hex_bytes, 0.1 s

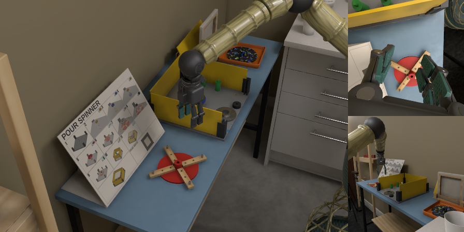R 53 1032 1224, 0 100 0, 63 0 -78, 56. Base. Camera 1173, 0 64 77, 100 1 0

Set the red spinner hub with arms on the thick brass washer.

6D286E89B8087F969B80C800800800
